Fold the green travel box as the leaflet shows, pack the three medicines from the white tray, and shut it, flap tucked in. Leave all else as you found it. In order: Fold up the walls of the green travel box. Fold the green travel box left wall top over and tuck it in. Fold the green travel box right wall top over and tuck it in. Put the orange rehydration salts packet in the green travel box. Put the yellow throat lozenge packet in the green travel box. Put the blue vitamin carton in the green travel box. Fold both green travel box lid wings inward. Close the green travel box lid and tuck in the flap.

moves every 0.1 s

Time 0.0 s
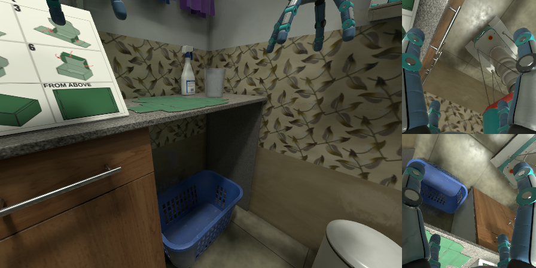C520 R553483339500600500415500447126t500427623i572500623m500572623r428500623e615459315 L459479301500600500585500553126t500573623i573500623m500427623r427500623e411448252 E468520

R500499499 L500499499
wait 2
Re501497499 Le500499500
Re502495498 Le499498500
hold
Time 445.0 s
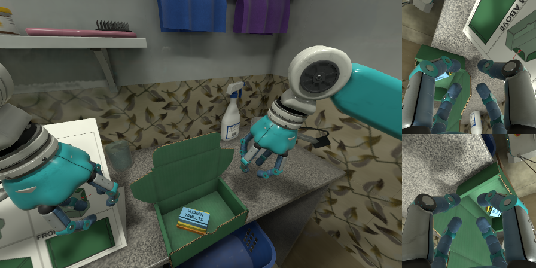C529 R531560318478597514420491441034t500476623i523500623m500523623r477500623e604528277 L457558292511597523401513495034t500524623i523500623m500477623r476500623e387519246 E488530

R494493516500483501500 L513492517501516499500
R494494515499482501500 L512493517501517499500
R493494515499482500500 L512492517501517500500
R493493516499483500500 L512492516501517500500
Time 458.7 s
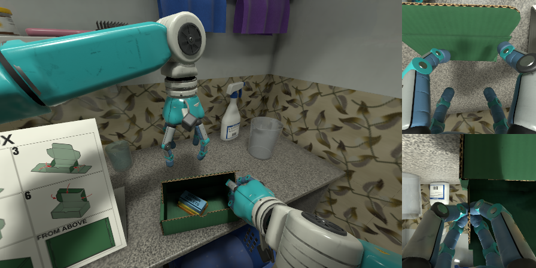C529 R522576315481548585422440517001t500493622i507500622m500507622r492500622e598548238 L493551322500600500446500416085t500556624i542500627m500458627r458500627e438507274 E488530

Ri464498464r536498463 Lt500513499i519500499m500481499r481500499
Ri464498464r536498463 Lt500509499i519500498m500482498r481500498
Ri464498464r536498463 Li515500497m500485497r485500497
Ri464498464r536498463 Li510500497m500490497
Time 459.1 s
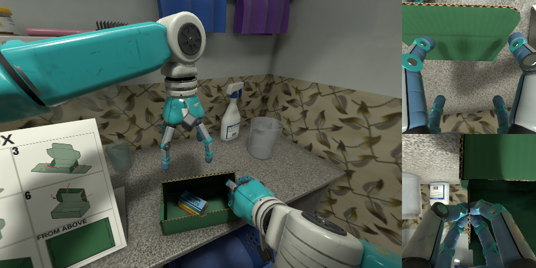C529 R522576315481548585422440517001t500493622i507500622m500507622r492500622e598548238 L493551322500600500446500416116t500567623i562500625m500438625r437500625e438507274 E488530

Ri464498464m500463458r536498463
Ri464498464r536498463 Lt500499500
Ri464498464r536498463
Ri464498464r536498463
Ri464498464r536498463 L501500498
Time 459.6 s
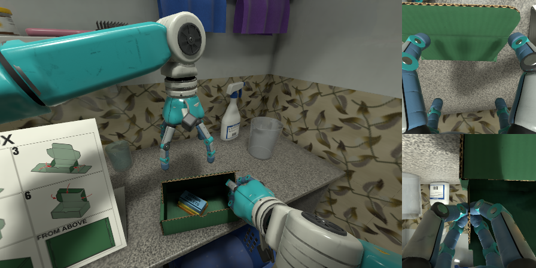C529 R522576315481548585422440517001t500493622i507500622m500507622r492500622e598548238 L493551322500600500446500416119t500567623i566500623m500434623r434500624e438507274 E488530

Rt500525481i464498464r536498463 L502503494500501500500
Ri464498464r536498463 L503505491
Ri464498464r536498463 L503506490
Ri464498464r536498463 L503506490500501500500
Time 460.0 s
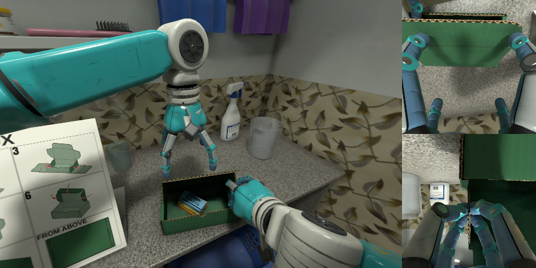C529 R522576315481548585422440517001t500493622i507500622m500507622r492500622e598548238 L494554318500600500445500417119t500566623i566500623m500434623r434500624e438509273 E488530

Ri464498464r536498463 L503505490
Ri464498464r536498463 L502504492
Ri464498464r536498463
Ri464498464r536498463
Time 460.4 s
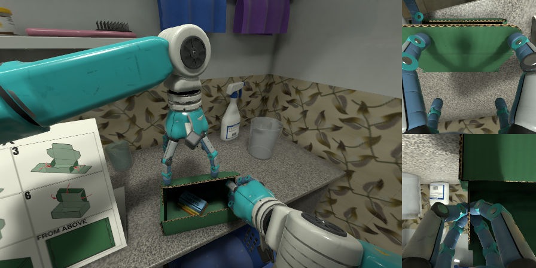C529 R522576315481548585422440517001t500493622i507500622m500507622r492500622e598548238 L494555316500600500444500417119t500566623i566500623m500434623r434500624e437511272 E488530

Ri464498464r536498463 Lt500500499
Ri464498464r536498463 Li501500500
Rt500514491i478499485m500476482r522499484
Rt500499500i499500500m500499500r501500500
Rt500498500i501500500m500501500r499500500 Lt500500501i502500500
Rt500498500i503500500m500503500r497500500
R500499500t500497499i503500499m500503499r497500499 Li503500499
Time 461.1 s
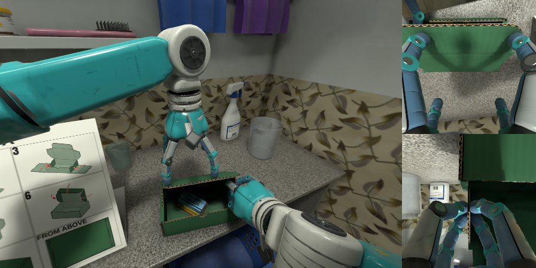C529 R522576315481548585422440517006t500490623i510500623m500510623r490500623e598548238 L494556316500600500444500417119t500566623i566500624m500434623r434500624e437512272 E488530

Rt500492500i509500500m500509500r492500500 Li503500499
Rt500484500i516500500m500516500r484500500
Rt500487501m500515500r487500501 Li501500499
Rt500493500i509500500m500509500r492500500 Li499500499
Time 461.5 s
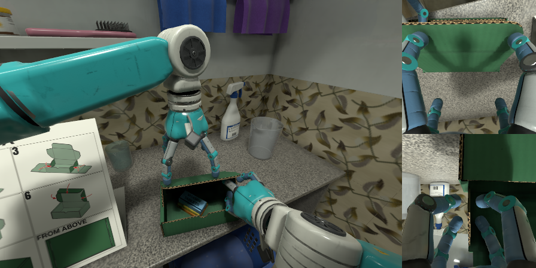C529 R522576315481548585422440517030t500477623i521500623m500521623r479500623e598548238 L494556316500600500444500417119t500566623i568500623m500434623r434500624e437512272 E488530

Rt500499500i503500500m500503500 Li498500500
Li496500501
Rr500500501 Li497500501
R501496494 Li499500501
R503491485 Lt500500499i501500500
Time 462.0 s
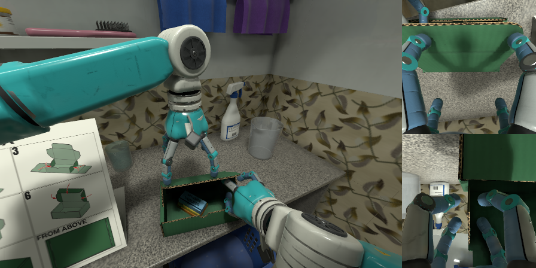C529 R522576315481548585422440517035t500476623i524500623m500524623r476500623e598548237 L494556316500600500444500417119t500566623i565500623m500434623r434500624e437512272 E488530

R510488482499498499500
R519488486498496498500 Li502500500
R527491496496493496500 Li503500500
R533493506493489493500e545473523 Lt500500501i503500500
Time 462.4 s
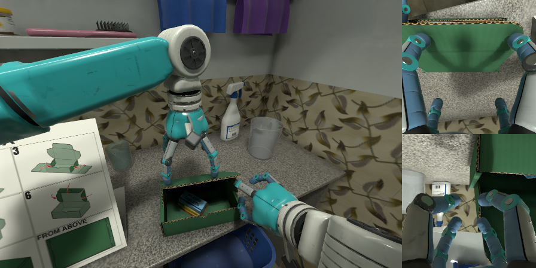C529 R530572309478552582419443514035t500476623i524500623m500524623r476500624e608544236 L495556316500600500444500417119t500566623i566500623m500434623r434500624e437512272 E488530

R528494516491487492500 Li503500500
R514496523491487492500 Li501500500
R501498526491487492500 L500503496i499500499
R495498528490486492500 L501511491i498500499
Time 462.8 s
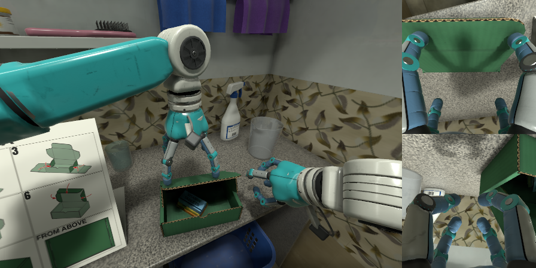C529 R537571318470566569411455504035t500476623i524500623m500524623r476500624e620532253 L495556315500600500444500417119t500566624i568500623m500434623r434500624e437512272 E488530

R494498528490486492500 L502517488i498500499
R501500500500500500500 L501493504i496500500
Li496500501
Li498500501
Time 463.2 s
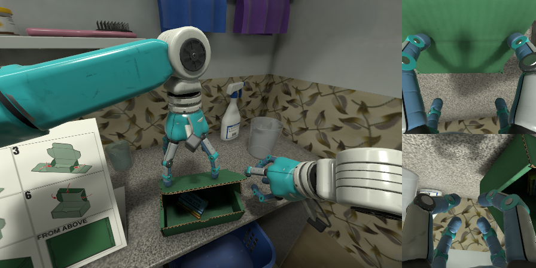C529 R536571318470567568410456503035t500476623i524500623m500524623r476500624e620531255 L495556315500600500444500417119t500566624i565500623m500434623r434500624e437512272 E488530

Lt500500499i501500501
Lt500501499
L500501501
L500504504500499500500i502500500
L499506507
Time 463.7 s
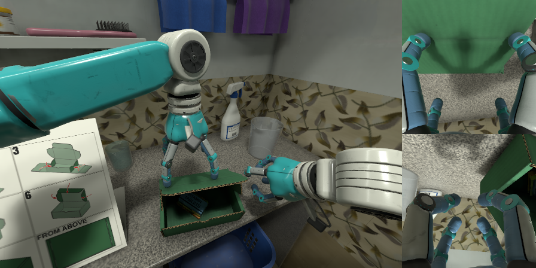C529 R537571318470567568410456503035t500476623i524500623m500524623r476500624e620531255 L494557315500600500444500417119t500567623i566500623m500434623r434500624e438512272 E488530

L498506509501499500500t500499500i502500499
L498507508
L499507507500499500500t500499501i500500499
L500508505500499500500i499500500
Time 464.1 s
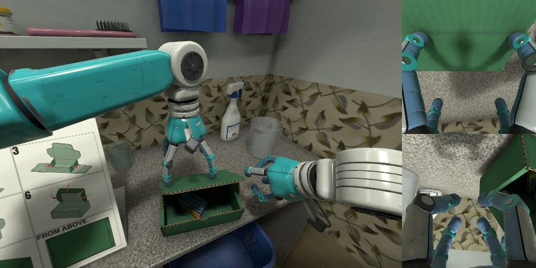C529 R536571318470567568410456503035t500476623i524500623m500524623r476500624e620531254 L493561319500600499446500416119t500567623i567500623m500434623r434500624e439511272 E488530

L501509501501499500500t500499502
L501510497t500498502
L501511496t500497502
L501509496t500496501
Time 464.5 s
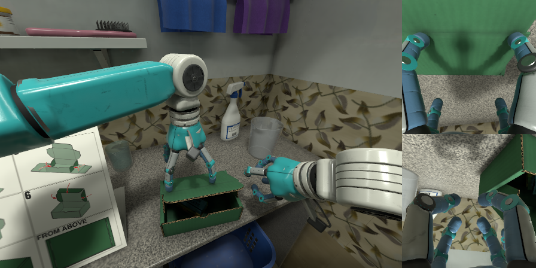C529 R536571318470567568410456503035t500476623i524500623m500524623r476500624e620531254 L494564319500600500446500416119t500567624i567500623m500434623r434500624e440513271 E488530

L501504498t500497499
Lt500497497
Lt500500496
Lt500502498i499500501
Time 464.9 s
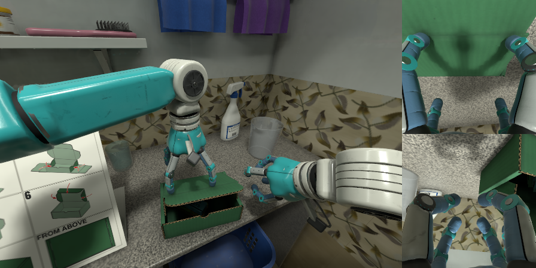C529 R536571318470567568410456503035t500476623i524500623m500524623r476500624e620531254 L494566319500600500446500416116t500563622i566500623m500434623r434500624e440514270 E488530

L501502499t500503500
L501507496500499500500t500502502i499500502
L502512494500498500500
L502514494500498501500
